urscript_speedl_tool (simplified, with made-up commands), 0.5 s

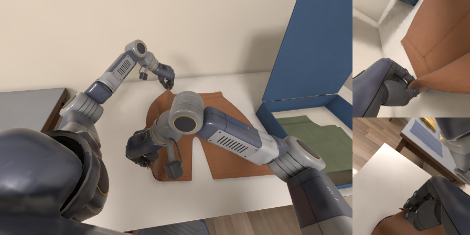R -93 420 173, -1 100 0, -100 -1 -3, 0, tips 14 35 124, 21 49 125, 3 48 126, -13 47 122, -28 49 109. L -47 472 602, -1 98 21, -100 0 -5, 0, tips 20 -46 123, 22 -60 127, 5 -44 124, -12 -47 122, -27 -49 109. Base. Head 25 50. Camera 1355, 0 77 64, 100 0 0

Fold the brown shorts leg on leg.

right: speedl(in_tool([-0.003, -0.071, -0.084, 0.00, 0.00, -0.03]), a=5)
right: rq_move(255)
right: set_thumb([0.000, 0.000, 0.000])
right: set_index([0.000, 0.000, 0.000])
right: set_middle([0.000, 0.000, 0.000])
right: set_ring([0.000, 0.000, 0.000])
right: set_little([0.000, 0.000, 0.000])
left: speedl(in_tool([-0.008, -0.030, -0.036, -0.05, -0.01, 0.00]), a=5)
left: rq_move(254)
left: set_thumb([0.000, 0.000, 0.000])
left: set_index([0.000, 0.000, 0.000])
left: set_middle([0.000, 0.000, 0.000])
left: set_ring([0.000, 0.000, 0.000])
left: set_little([0.000, 0.000, 0.000])
set_base([0.000, 0.000, 0.000])
set_head([0.00, 0.00])
